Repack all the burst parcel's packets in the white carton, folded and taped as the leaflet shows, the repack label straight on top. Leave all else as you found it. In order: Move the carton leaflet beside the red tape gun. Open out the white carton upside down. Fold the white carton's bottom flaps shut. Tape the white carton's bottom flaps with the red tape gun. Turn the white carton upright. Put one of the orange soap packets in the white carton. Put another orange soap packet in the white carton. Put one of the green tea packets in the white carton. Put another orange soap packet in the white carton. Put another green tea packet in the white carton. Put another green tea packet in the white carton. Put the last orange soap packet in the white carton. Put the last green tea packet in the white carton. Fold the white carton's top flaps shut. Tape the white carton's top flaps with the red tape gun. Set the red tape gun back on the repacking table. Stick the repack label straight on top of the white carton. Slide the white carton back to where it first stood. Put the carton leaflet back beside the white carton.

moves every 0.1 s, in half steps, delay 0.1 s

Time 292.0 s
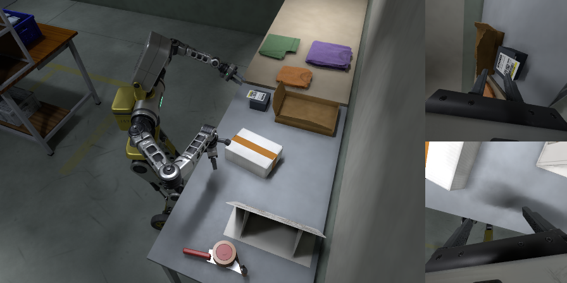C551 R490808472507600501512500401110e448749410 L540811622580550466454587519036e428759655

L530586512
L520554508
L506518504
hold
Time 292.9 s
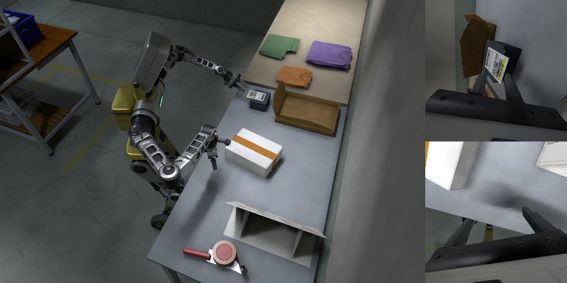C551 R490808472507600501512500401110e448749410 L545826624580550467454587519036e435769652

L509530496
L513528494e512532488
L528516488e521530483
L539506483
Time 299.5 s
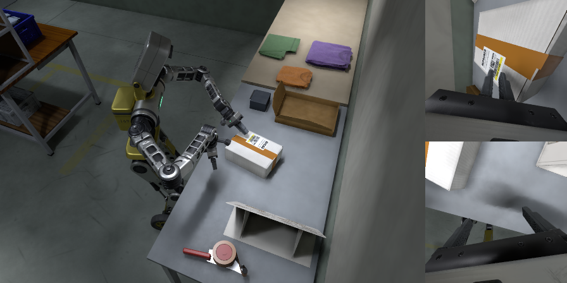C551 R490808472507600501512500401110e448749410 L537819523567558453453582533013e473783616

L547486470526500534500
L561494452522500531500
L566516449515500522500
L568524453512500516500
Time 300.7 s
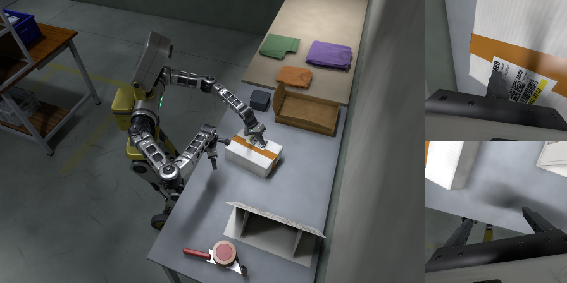C551 R490808472507600501512500401110e448749410 L559824508547582467433557548000e485773578

L459488529
L454504534e496502569
L476516519e495504536
L495520503e499506503
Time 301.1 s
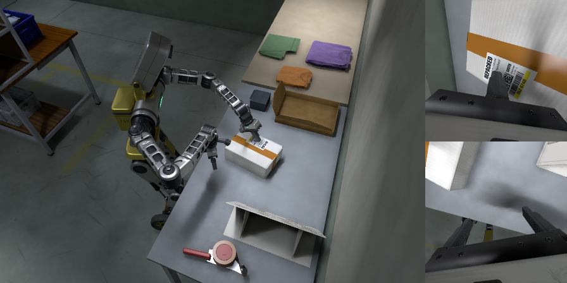C551 R490808472507600501512500401110e448750410 L553823512547582467433558547000e485772588

L499514498
L500502500
L500490500
L483486511
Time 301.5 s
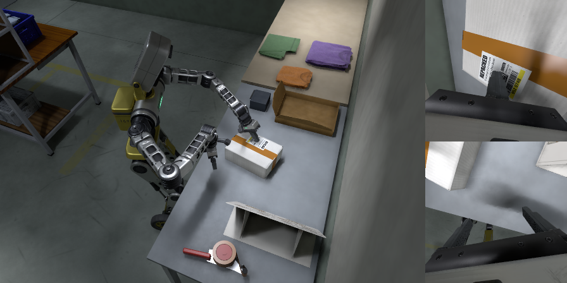C551 R490808472507600501512500401110e448749410 L552824513547582467433557547000e484772589

L455488531
L453502535
L474516520
L495520503
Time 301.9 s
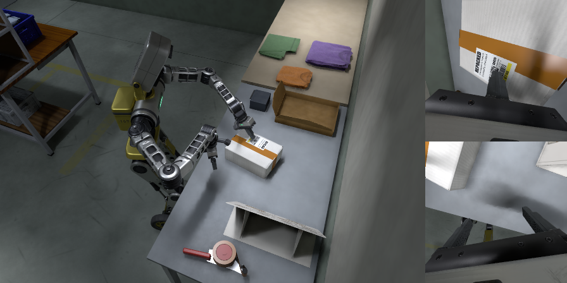C551 R490808472507600501512500401110e448749410 L545823518547582467433558547000e483773599

L502514499
L502502499
L502490499
L502484499
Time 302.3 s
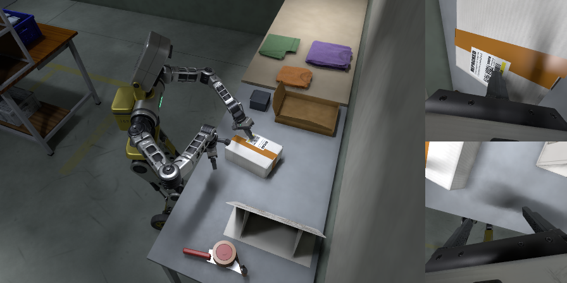C551 R490808472507600501512500401110e448749410 L544824518547582467433557547000e483773599

hold
hold
hold
R495504552499510498500 L488462521496490504510
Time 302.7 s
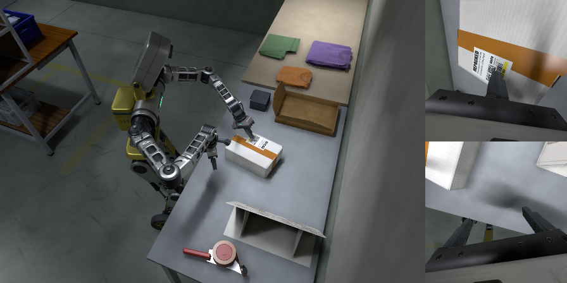C551 R490808472507600501512500401110e448749410 L545822518547582467433557547000e483772599

R487508605500518496497 L476424550492478511525
R484508629500522496500 L461420584488464517500e481462579
R484508626500522496500 L448438606485454523517e469468591
R485510623500522496500 L442446616482448527500e457474597
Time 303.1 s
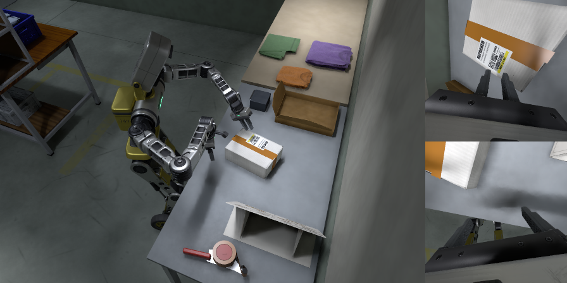C551 R487810493509600499499499400107e466749427 L538809531546584470421553529039e479766614

R484510624500524496496 L440448621482446527517
R484508624502524495500e556496622 L440448621482448527500
R484508624502522495500 L439448620482448527517
R484508624499522494500 L439446620484446526500
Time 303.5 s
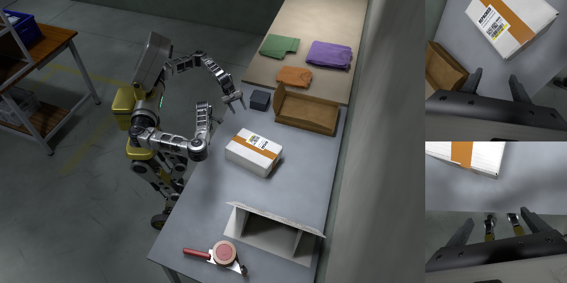C551 R484812516512599497484499401103e476749446 L527799553541588475409540494059e470762629

R484510624500522496497 L438446618484446526517
R484510624502522495500 L438446618482448527500
R485508613502520495500 L438446618482448527517
R490504570501512497500e492500573 L438446618482448527500
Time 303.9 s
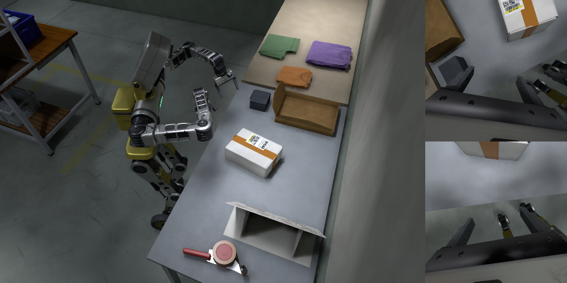C551 R480814546515599494465499406100e480752481 L512786582532592477415517450107e447756648

R496502524 L442450609484450526500
L464468567490468516500
L487490524
R502500499500500500500 L500500504499498503500
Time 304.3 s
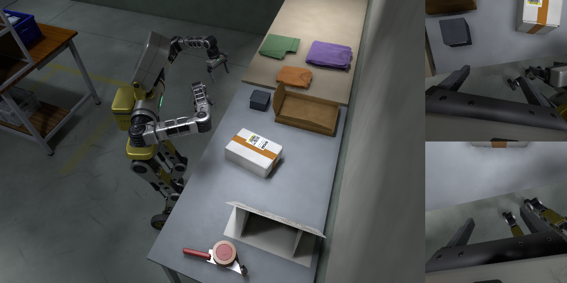C551 R479814552516599493462500407100e480751485 L503778600526594477432501427110e435754653

hold
B501500499
B509500489
R502500499 B523499472
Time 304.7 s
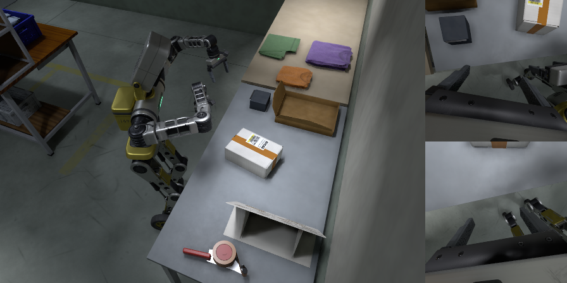C551 R479814552516599493462500408100e480751485 L503778600525594476432500427110e436754653

L507502496 B538499456
R507502496 B547498446
B549498443
R499500498 L499500498 B542498450
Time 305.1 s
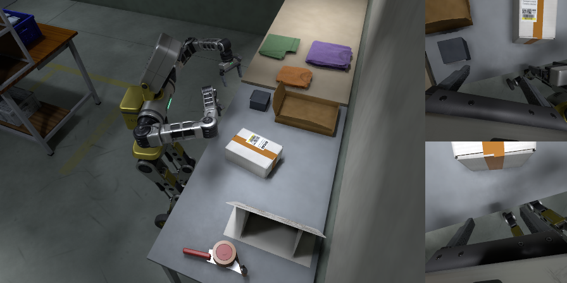C551 R499814538515598491450500414100e491751469 L529778583522594473422500437110e475754643

B530499465
L495498503 B513499484
R496498504
L494496505
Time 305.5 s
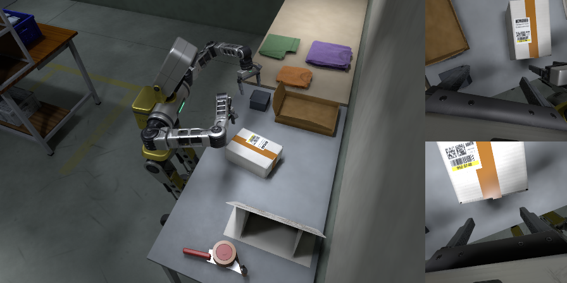C551 R511815528514599490442500418100e495751462 L545778569519594472417500444110e491754636

hold
hold
hold
hold
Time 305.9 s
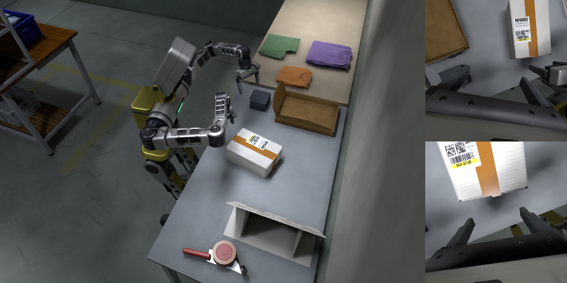C551 R510814529514599490442500418100e495751463 L543778570519594471417500444110e490754637

R506544495
R513590491
R516610488
R516602488
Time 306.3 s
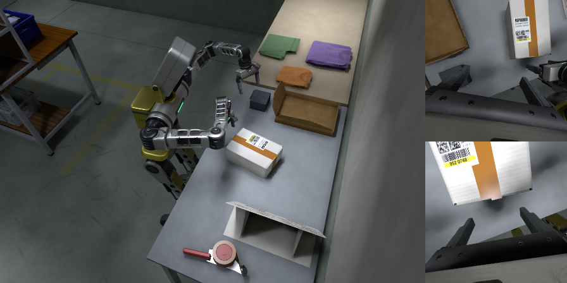C551 R512827527514599490442500418100e495759463 L543778570519594471417500444110e490754637

R521576483e496536497
R530548479e497516490
R543524470
R551510463
